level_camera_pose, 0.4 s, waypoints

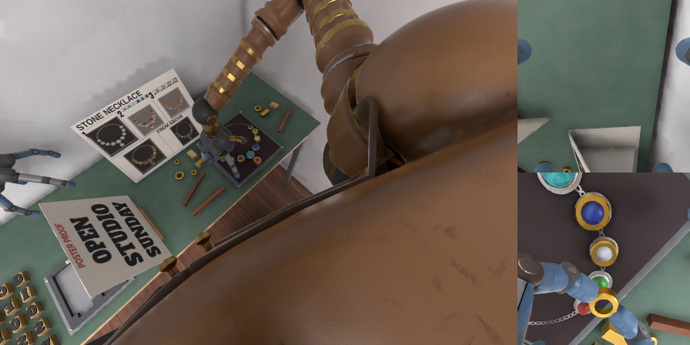R -161 755 405, 1 100 -1, -79 0 -61, 22, tips 0 -21 162, 117 0 176, 0 21 161, -116 0 177. L -758 644 238, 15 98 14, -99 13 10, 190, tips 0 105 179, 105 0 179, 0 -105 179, -105 0 179. Base. Camera 812, 0 92 40, 100 0 0
R460689351501600499421500439022t500500500i500500500m500500500r500500500 L310661310515598514401513510190t500500500i500500500m500500500r500500500 B500500500

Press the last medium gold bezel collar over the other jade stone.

R460689353501600500421501438008t500508495m500489493 L310661309515598514401513510190i500500501m500500501r500500501
